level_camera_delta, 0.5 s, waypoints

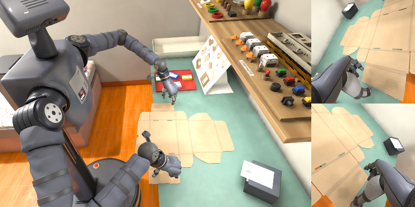R 19 767 397, -14 99 -4, 95 15 27, 69, tips 15 -12 123, 16 101 125, 6 44 74, -10 40 66, -21 39 60. L 44 767 860, -11 99 9, -71 -14 69, 36, tips 15 -12 124, 15 -82 125, 6 -44 74, -10 -40 66, -21 -39 60. Base. Camera 1664, -3 68 74, 100 4 0

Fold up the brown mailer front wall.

R495497500500500499499t500500500i500504498m500500500r500500500l501500500 L495497500500500499501t500500500i500500500m500500500r500500500l500500499 B465500500
